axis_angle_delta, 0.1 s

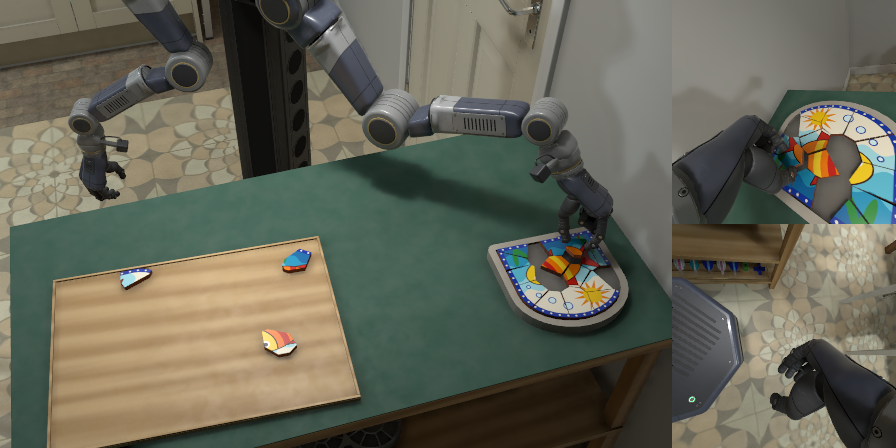R 171 -294 545, -56 0 -83, 83 0 -56, 32, tips 15 23 124, 21 70 125, 4 70 125, -12 70 122, -28 73 109. L 119 829 878, 18 1 -98, 4 -100 0, 13, tips 16 -28 124, 16 -67 125, 7 -45 63, -10 -43 56, -22 -42 51. Base. Camera 1174 929 1984, -59 -34 -74, -49 87 -2

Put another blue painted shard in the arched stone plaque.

right position: 0.0 0.0 0.0; gripper: 3.1; thumb: 0.0 -0.1 0.0; index: 0.0 0.0 0.0; middle: 0.0 0.0 0.0; ring: 0.0 0.0 0.0; little: 0.0 0.0 0.0
left position: 0.0 0.0 0.0; gripper: 0.0; thumb: 0.0 -1.0 -0.3; index: 0.1 0.9 -0.3; middle: 0.0 0.0 0.0; ring: 0.0 0.0 0.0; little: 0.0 0.0 0.0
base: 0.0 0.0 0.0
